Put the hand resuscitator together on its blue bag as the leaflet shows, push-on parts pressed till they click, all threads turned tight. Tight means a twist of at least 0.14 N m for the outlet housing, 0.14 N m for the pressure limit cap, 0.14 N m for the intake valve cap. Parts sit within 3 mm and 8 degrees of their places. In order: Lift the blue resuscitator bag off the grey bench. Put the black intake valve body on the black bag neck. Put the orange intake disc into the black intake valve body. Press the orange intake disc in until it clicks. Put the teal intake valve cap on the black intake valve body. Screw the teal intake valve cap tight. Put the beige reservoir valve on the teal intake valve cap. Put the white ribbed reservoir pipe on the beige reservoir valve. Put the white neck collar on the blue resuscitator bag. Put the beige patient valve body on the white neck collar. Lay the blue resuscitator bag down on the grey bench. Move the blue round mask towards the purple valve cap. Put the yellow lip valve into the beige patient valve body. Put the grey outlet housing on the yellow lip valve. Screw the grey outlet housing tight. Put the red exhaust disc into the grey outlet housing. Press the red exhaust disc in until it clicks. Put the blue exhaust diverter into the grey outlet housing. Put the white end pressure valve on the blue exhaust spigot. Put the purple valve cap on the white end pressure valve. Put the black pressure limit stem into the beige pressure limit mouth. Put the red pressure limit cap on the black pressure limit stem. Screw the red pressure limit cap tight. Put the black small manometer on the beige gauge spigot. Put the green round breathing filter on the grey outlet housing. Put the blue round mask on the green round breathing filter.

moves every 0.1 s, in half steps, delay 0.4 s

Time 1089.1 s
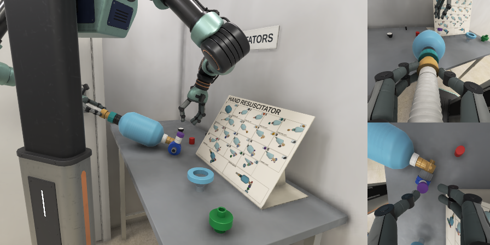C515 R508559489471595513589522539033t500475645i512524647m488526647e525490403 L406561509589546491494493400032t500525644i512475646m488476645e323504448

R528508560505518496500m500503501 L497500492533510491500
R524506562506516498500 L497500492533510491500
R521506560504516499500 L499500490535510490500
R519506559502516499500 L499500490534510488500
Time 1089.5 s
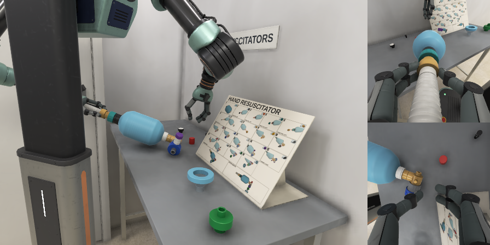C515 R515559499475595519594519530025t500479645i512521646m488521646e523495409 L406561508591542494487514402032t500524644i512475646m488476645e323503446

R521508558501514497500 L498500488533510491500
R522512556501512496500 L498498488533510491500t500462480m500531486
R528516549500508494500 L498498488533510491500
R533520546500506494500 L498500488535512490500
